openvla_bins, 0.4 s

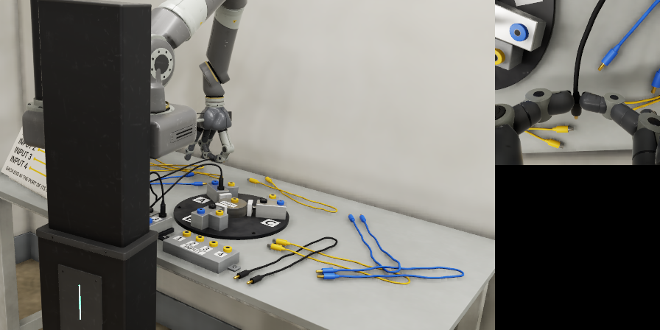R -103 -15 1861, -1 97 25, -68 -19 71, 5, tips 0 -16 158, 30 104 172, 0 12 161, -30 96 176. Base. Camera 636, 6 -95 -30

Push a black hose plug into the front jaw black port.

137 113 85 86 56 132 0 128 128 128 128 124 129 128 128 128 128 128 128 128 128 128
